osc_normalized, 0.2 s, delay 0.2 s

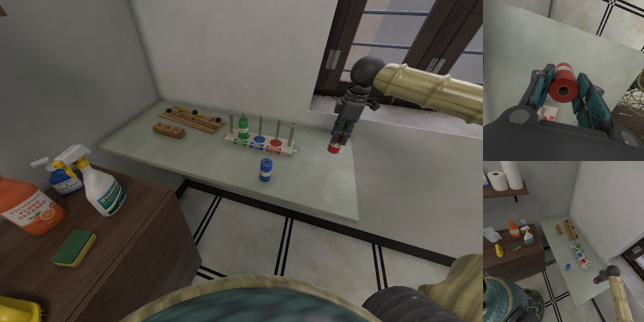R 614 -517 1038, 0 0 -100, -83 55 0, 42. Base. Head -13 44. Camera 130 -21 1464, 71 -17 -69, -23 -97 0

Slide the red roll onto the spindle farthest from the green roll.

[0.146, 0.175, 0.161, 0.000, 0.000, 0.000, 0.28, 0.000, 0.000, 0.000, 0.000, 0.000]
